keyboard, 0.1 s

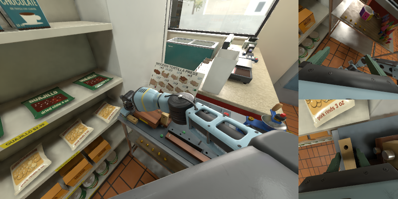R -156 575 468, -22 97 15, 56 0 83, 47. L -240 643 -11, 42 67 61, 90 -20 -39, 110. Base. Head -17 41. Camera 1421, 0 66 75, 100 0 0

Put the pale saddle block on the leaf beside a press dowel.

R> x40
